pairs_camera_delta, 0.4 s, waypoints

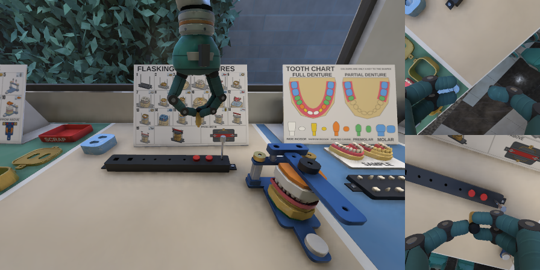R -10 -43 306, 0 87 49, 94 -16 30, 2, tips 0 -12 129, 12 7 130, -12 8 130. L -356 -33 128, 1 88 47, 67 34 -66, 39, tips 0 28 129, 12 -28 130, -12 -28 130. Base. Head 0 28. Camera 1070, 0 -88 -47

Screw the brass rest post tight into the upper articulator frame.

R: position x=+89 y=+9 z=-33 rotation rx=-0.2 ry=-41.3 rz=-22.8 grip=-2 thumb thumb_x=+0 thumb_y=+5 thumb_z=-2 index index_x=+0 index_y=-4 index_z=-2 middle middle_x=+0 middle_y=-5 middle_z=-2 | L: position x=+0 y=+0 z=+0 rotation rx=+0.0 ry=+0.0 rz=+0.1 grip=-1 thumb thumb_x=+0 thumb_y=+0 thumb_z=+0 index index_x=+0 index_y=+0 index_z=+0 middle middle_x=+0 middle_y=+0 middle_z=+0 | base forward=+0 left=+0 turn_left=+0.0
